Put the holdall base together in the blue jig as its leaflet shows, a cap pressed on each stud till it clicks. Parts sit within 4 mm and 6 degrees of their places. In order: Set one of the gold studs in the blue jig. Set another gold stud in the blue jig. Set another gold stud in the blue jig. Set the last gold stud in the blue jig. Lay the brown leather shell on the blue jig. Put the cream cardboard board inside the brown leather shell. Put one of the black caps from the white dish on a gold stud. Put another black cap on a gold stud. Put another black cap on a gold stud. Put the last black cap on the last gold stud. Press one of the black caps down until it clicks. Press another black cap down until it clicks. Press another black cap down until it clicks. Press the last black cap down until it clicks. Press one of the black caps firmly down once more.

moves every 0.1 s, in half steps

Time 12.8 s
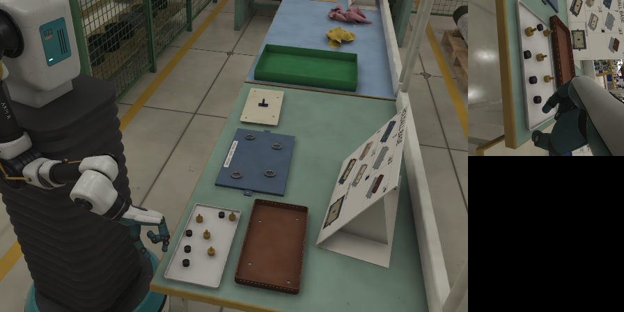C536 R456706433526588460586499552017t515524625i515569625m506544574r490540566l479539560e361680483

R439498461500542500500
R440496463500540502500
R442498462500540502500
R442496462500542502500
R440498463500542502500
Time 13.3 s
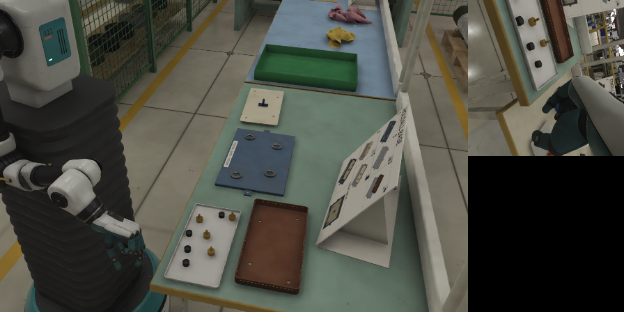C536 R439706422509589455599499517017t515524625i515569625m506544574r490540566l479539560e349681482

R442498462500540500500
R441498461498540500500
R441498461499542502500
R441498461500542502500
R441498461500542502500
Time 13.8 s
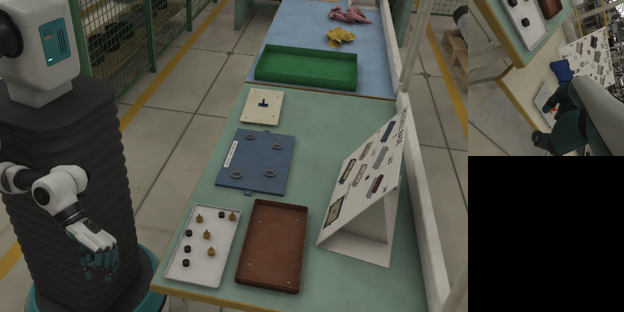C536 R424706413493589455598499483017t515524625i515569625m506544574r490540566l479539560e339679478

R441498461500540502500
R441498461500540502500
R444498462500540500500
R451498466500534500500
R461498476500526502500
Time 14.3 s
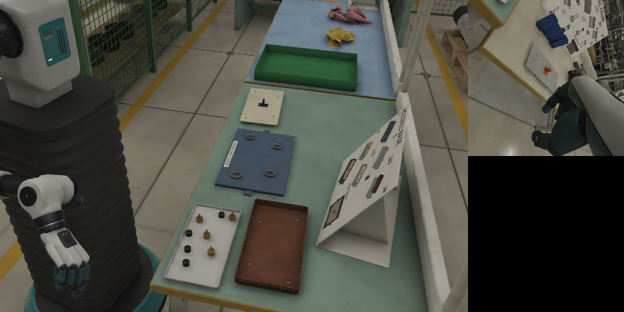C536 R410706404479589460588499452017t515524625i515569625m506544574r490540566l479539560e330676471

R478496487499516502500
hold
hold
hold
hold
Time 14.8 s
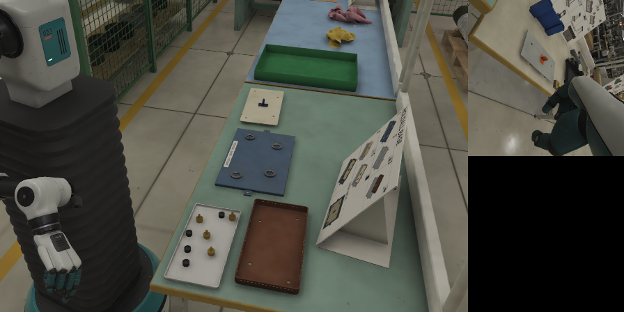C536 R407706402476589461584500446017t515524625i515569625m506544574r490540566l479539560e329675470

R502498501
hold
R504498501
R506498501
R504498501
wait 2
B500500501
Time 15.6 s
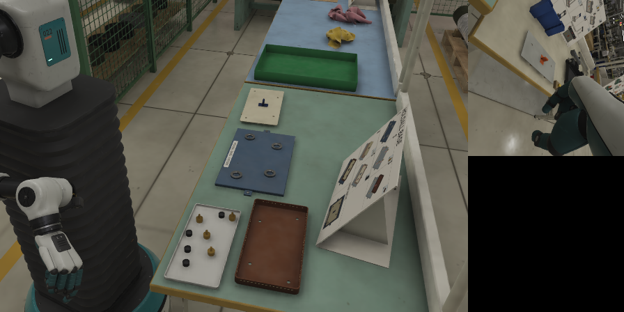C536 R407706402476589461584500446017t515524625i515569625m506544574r490540566l479539560e330675470

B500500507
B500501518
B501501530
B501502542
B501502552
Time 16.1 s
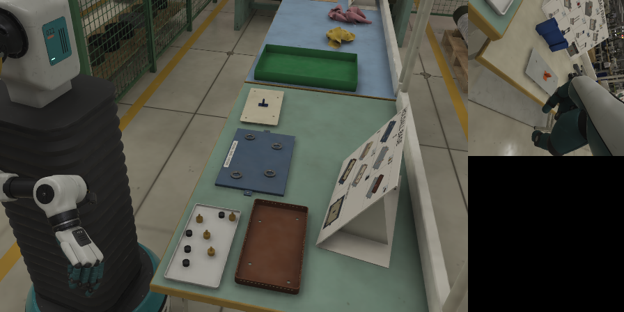C536 R421706406480589459589500455017t515524625i515569625m506544574r490540566l479539560e336675467

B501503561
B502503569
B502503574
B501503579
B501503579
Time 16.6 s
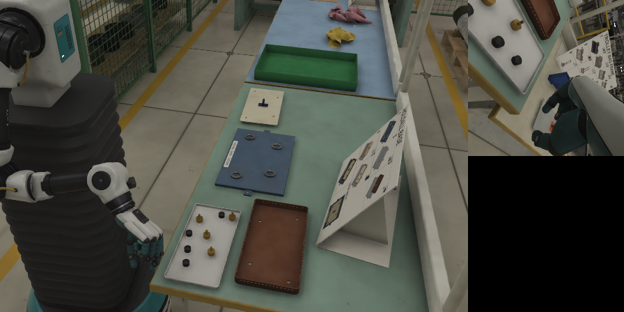C536 R454706425491589455598500480017t515524625i515569625m506544574r490540566l479539560e355675462

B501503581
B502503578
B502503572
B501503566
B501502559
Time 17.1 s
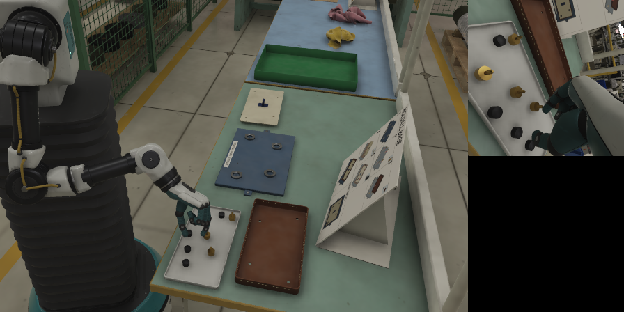C536 R481706453503589454600500507017t515524625i515569625m506544574r490540566l479539560e376675462

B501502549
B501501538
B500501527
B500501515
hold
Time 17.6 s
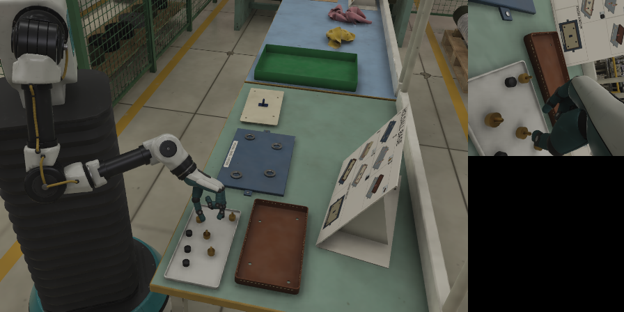C536 R489706465508589455598500517017t515524625i515569625m506544574r490540566l479539560e386675463

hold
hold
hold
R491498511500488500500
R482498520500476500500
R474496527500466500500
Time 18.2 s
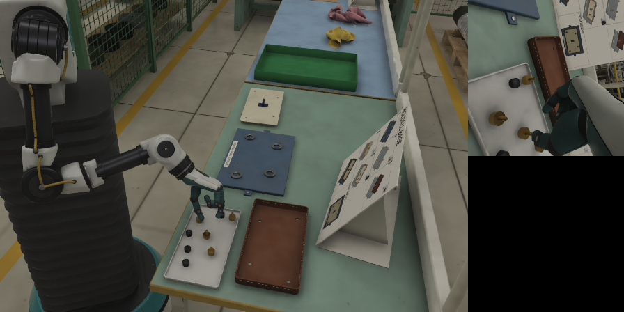C536 R488706467511589455597500524017t515524625i515569625m506544574r490540566l479539560e383675462

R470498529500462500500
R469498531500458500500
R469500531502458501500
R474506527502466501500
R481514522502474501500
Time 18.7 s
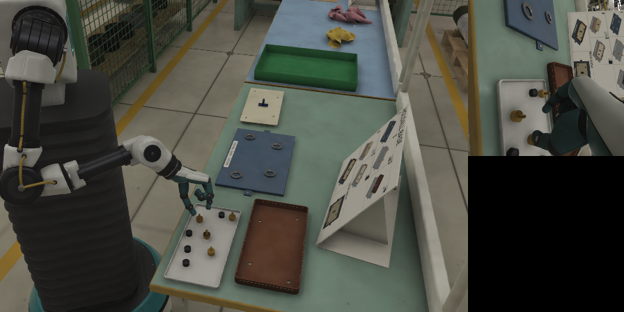C536 R481707473524589461585500553017t515524625i515569625m506544574r490540566l479539560e375670454

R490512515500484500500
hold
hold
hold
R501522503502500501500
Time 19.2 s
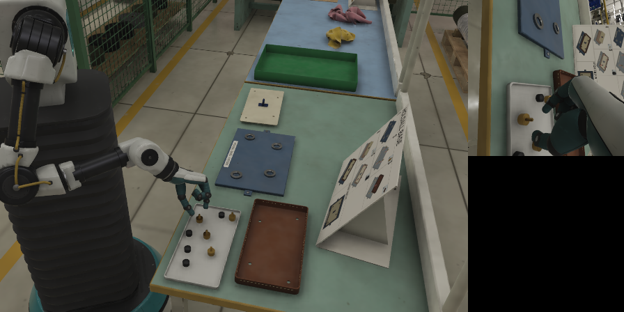C536 R480708475527589463581500559017t515524625i515569625m506544574r490540566l479539560e373669453

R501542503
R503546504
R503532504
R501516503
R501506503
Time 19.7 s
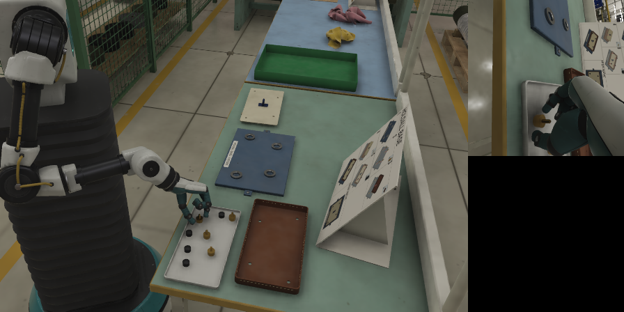C536 R480717475527589464580500559017t515524625i515569625m506544574r490540566l479539560e372671458

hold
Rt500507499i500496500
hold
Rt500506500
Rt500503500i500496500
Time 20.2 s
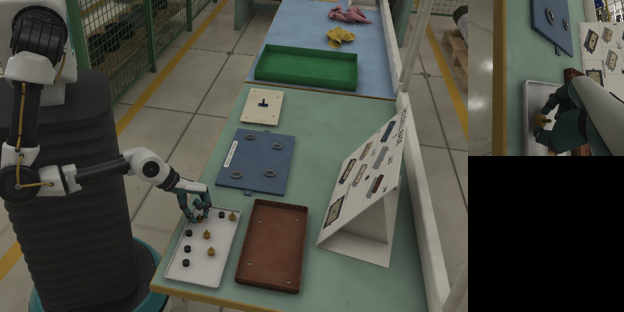C536 R480717475527589464581500559009t515531624i516566625m506544574r490540566l479539560e372671458

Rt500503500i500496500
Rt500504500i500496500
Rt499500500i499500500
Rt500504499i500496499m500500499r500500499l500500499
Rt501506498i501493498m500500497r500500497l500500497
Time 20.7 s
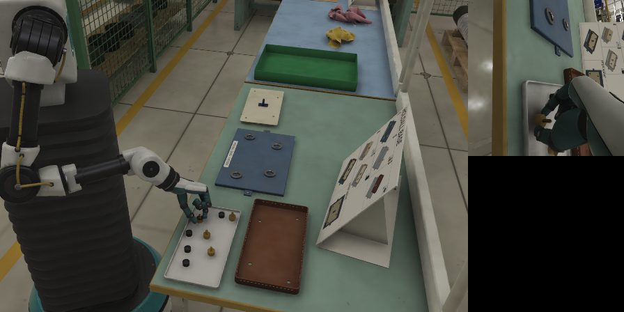C536 R480717475527589464581500559006t515532624i515564625m506544574r490540566l479539559e372671458

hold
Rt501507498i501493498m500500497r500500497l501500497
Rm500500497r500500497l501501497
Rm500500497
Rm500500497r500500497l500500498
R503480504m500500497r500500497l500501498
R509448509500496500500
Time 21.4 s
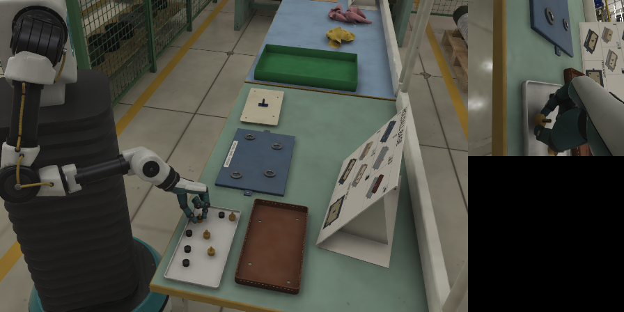C536 R480716475527589464581500559006t515532624i516563625m506544568r490540560l479540554e372671458

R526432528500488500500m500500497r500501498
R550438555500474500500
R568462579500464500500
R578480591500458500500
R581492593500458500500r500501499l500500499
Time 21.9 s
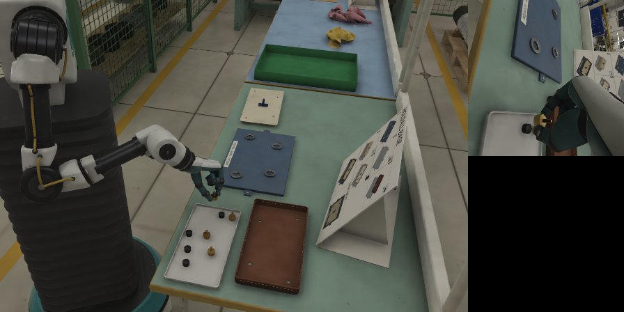C536 R492705488534589470566500575006t515532624i515563625m506544565r490541558l479541553e386676465

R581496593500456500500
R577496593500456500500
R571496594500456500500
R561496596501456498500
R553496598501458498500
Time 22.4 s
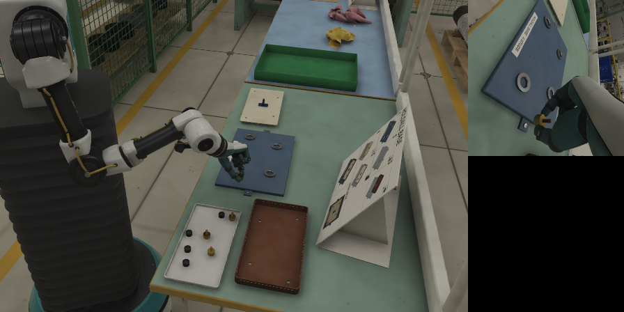C536 R510705511542589484536500593006t515532624i515563625m506544565r490542557l478541552e408678485

R546496603500456500500
R538494605500458500500
R529494608500458500500
R521496610501458498500
R514496615501456498500
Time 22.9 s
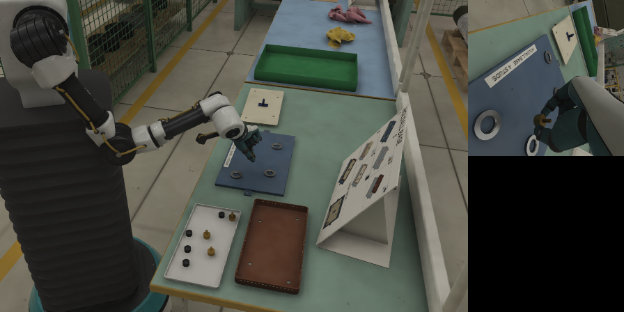C536 R520705536545589499501500600006t515532624i515563625m506544565r490542557l478541552e424673504

R505496615500456500500
R500494619500456500500
R498494620500458500500
R495498621500458500500
R496502619500458500500
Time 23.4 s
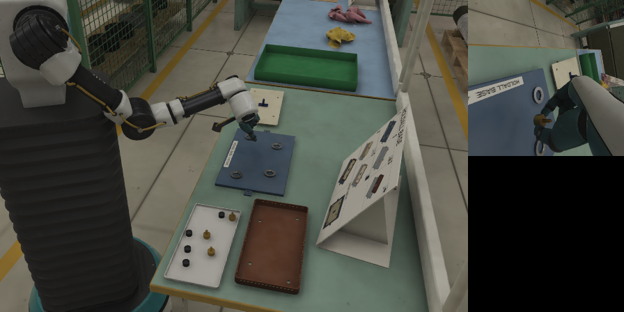C536 R521705562543589514469500595006t515532624i515563625m506544565r490542557l478541552e435662521

R496516603502464501500
R497534571503474499500
R495540538501486498500
R497524514
hold
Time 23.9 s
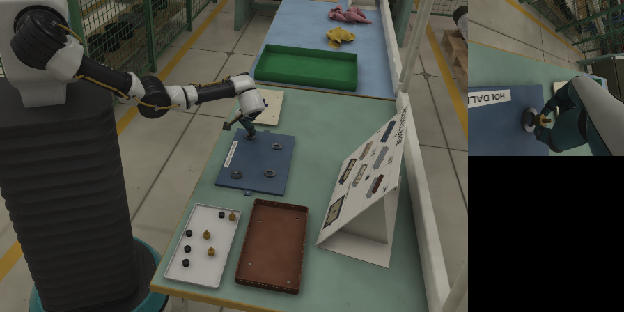C536 R520712581539589524448500586006t515532624i515563625m506544565r490542557l478541552e443650528

hold
hold
hold
hold
R496496500
hold
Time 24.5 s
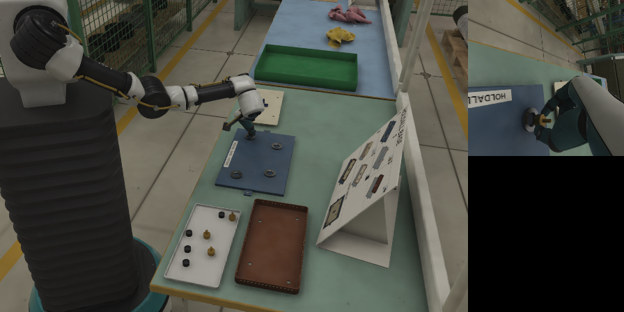C536 R520712581539589524448500586006t515532624i515563625m506544565r490542557l478541552e443650528

hold
hold
R496506500499500502500
R493516501t500505499i500495499
R494514499t500502500i500498500
Rt500499500i500501500
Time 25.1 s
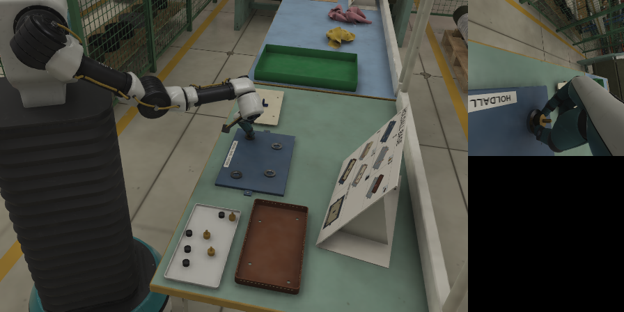C536 R520714581539589523448500586006t515532624i515563625m506544565r490542557l478541552e443650528

Rt500497500i500503500
Rt501496500i500503500
hold
Rt500497500i500501500m500500502r500500502l500500502
Rt500498500r500498503l500500503
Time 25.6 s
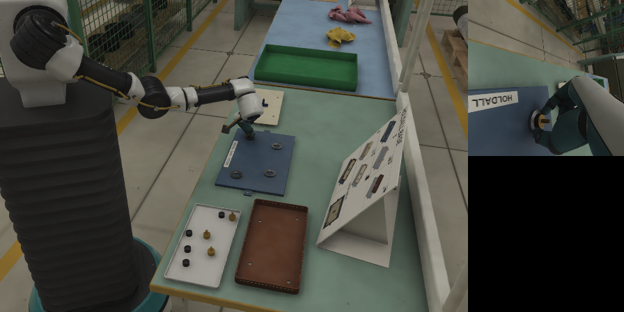C536 R519715581539589523448500586012t515528624i515567626m506544565r490542558l478541552e443650528

Rm500500502r500498503
Rm500500502r500498503l500500503
Rm500498505r500500502
Rr500500502
Rm500499504r500500502l500500502
Rr500500502
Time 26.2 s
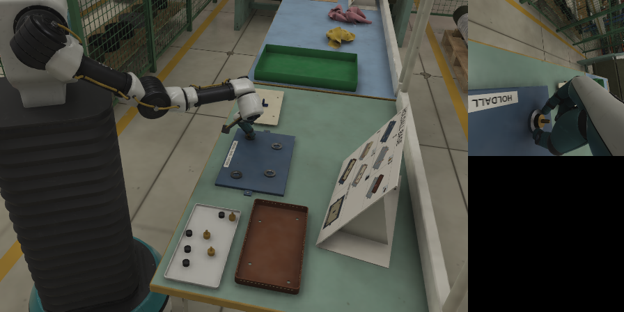C536 R519715581539589523448500586012t515527624i515567626m506542571r490539563l478541557e443650528

Rm500501502r500501503l501498503
hold
R497482496t500497500i500502500m500501502l500499501
R497456489500502500500
R499442465500510500500t500498500
